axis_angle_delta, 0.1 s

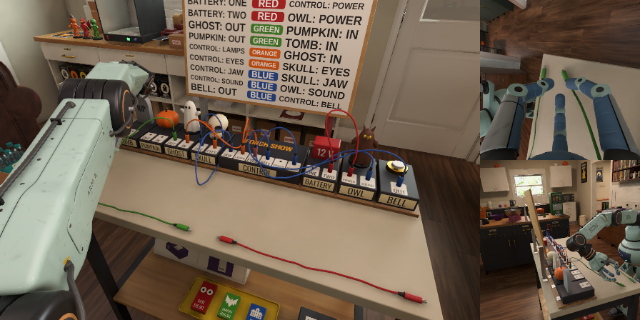R 427 407 62, -66 28 -70, 64 -29 -71, 23, tips 0 -19 147, 17 9 146, -17 10 147. Base. Camera -41 -224 491, 77 30 -56, 36 -93 0

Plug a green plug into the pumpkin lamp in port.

position: -0.1 0.1 -2.2; rotation: 0.37 0.86 -0.36 2.3; thumb: 0.0 0.1 0.0; index: 0.0 0.0 0.0; middle: 0.0 0.0 0.0
base: 0.0 0.0 0.0
